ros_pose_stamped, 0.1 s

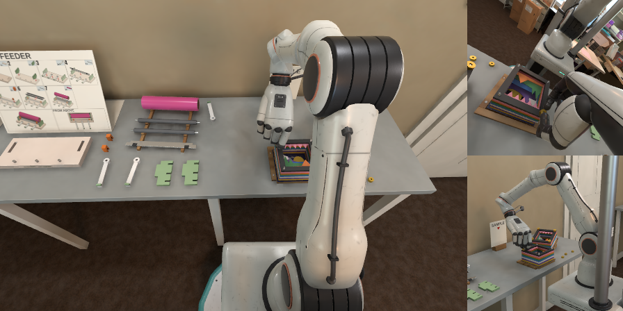R 516 0 862, 0 -1 -100, -99 13 0, 0, tips 24 52 154, 26 82 156, 9 63 91, -14 60 82, -31 59 74. Base. Head 0 54. Camera 14 156 1473, 58 0 -81, 0 -100 0
pose: {position: {x: 0.5163, y: -0.0001, z: 0.8620}, orientation: {x: 0.660, y: -0.752, z: 0.005, w: 0.004}}
gripper: {position: 0.0000}
thumb: {thumb_x: 0.0242, thumb_y: 0.0521, thumb_z: 0.1540}
index: {index_x: 0.0258, index_y: 0.0824, index_z: 0.1564}
middle: {middle_x: 0.0092, middle_y: 0.0631, middle_z: 0.0915}
ring: {ring_x: -0.0143, ring_y: 0.0599, ring_z: 0.0817}
little: {little_x: -0.0306, little_y: 0.0590, little_z: 0.0742}
base: {forward: 0.0000, left: 0.0000, turn_left: 0.000}
head: {pan: -0.001, tilt: 0.949}

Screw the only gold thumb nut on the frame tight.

pose: {position: {x: 0.5174, y: -0.0004, z: 0.8593}, orientation: {x: 0.525, y: -0.851, z: 0.001, w: -0.001}}
thumb: {thumb_x: 0.0238, thumb_y: 0.0515, thumb_z: 0.1540}
index: {index_x: 0.0258, index_y: 0.0828, index_z: 0.1569}
middle: {middle_x: 0.0092, middle_y: 0.0632, middle_z: 0.0938}
ring: {ring_x: -0.0143, ring_y: 0.0588, ring_z: 0.0840}
little: {little_x: -0.0306, little_y: 0.0579, little_z: 0.0755}
